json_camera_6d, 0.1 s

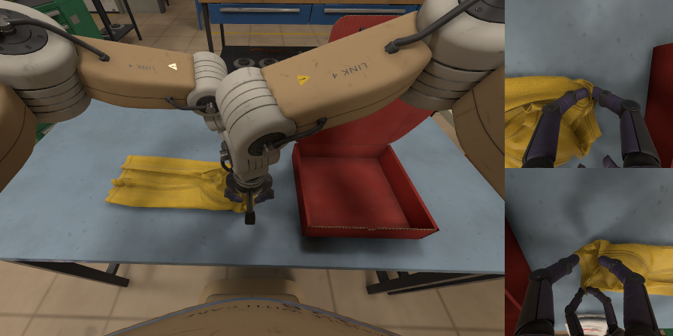R -10 79 483, -3 46 89, -100 -3 -2, 28, tips 0 -23 146, 0 22 147. L -7 -3 578, 21 46 86, 98 -10 -19, 2, tips 0 11 145, 0 -8 145. Base. Head 0 52. Camera 483, 0 -61 -79
{"right": {"position": [-0.010, 0.079, 0.483], "rotation": [-0.017, 0.888, -0.460, -0.999, -0.031, -0.021], "gripper": 0.028, "thumb": [0.000, -0.023, 0.146], "index": [0.000, 0.022, 0.147]}, "left": {"position": [-0.007, -0.003, 0.578], "rotation": [-0.002, -0.884, 0.468, 0.977, -0.102, -0.189], "gripper": 0.002, "thumb": [0.000, 0.011, 0.145], "index": [0.000, -0.008, 0.145]}, "base": [0.000, 0.000, 0.000], "head": [-0.001, 0.907]}

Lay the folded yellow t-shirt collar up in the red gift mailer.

{"right": {"position": [0.000, 0.077, 0.484], "rotation": [-0.013, 0.883, -0.468, -1.000, -0.014, 0.000], "gripper": 0.028, "thumb": [0.000, -0.023, 0.146], "index": [0.000, 0.022, 0.147]}, "left": {"position": [-0.007, -0.003, 0.578], "rotation": [-0.002, -0.884, 0.468, 0.977, -0.102, -0.189], "gripper": 0.000, "thumb": [0.000, 0.005, 0.143], "index": [0.000, -0.001, 0.142]}, "base": [0.000, 0.000, 0.000], "head": [-0.001, 0.907]}
